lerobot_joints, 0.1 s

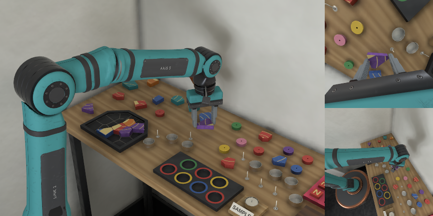R joints 8 2 105 0 72 -63, 663 -88 63, 0 0 -100, -81 58 0, 54. Camera -423 -929 992, 61 58 -54, 67 -74 -3
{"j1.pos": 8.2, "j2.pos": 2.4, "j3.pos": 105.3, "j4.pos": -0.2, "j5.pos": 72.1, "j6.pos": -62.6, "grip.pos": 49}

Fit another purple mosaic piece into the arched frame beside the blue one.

{"j1.pos": 1.3, "j2.pos": 1.2, "j3.pos": 106.5, "j4.pos": -0.2, "j5.pos": 72.2, "j6.pos": -59.2, "grip.pos": 40}
